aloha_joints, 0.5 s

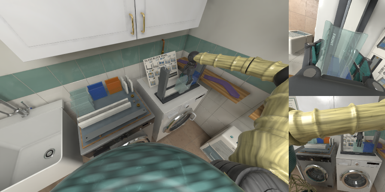R joints 106 61 62 90 -82 -76 -85, 783 -496 1007, 0 0 -100, 93 37 0, 80. Torso joints 745. Base. Head -8 48. Camera 130 -22 1592, 66 -9 -75, -14 -99 -1
[1.847, 1.060, 1.081, 1.563, -1.436, -1.332, -1.490, 0.71, 0.745, 0.000, 0.000, 0.000, -0.141, 0.841]

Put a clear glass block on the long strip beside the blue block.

[1.828, 0.996, 1.078, 1.482, -1.408, -1.310, -1.514, 0.62, 0.746, 0.000, 0.000, 0.000, -0.141, 0.840]
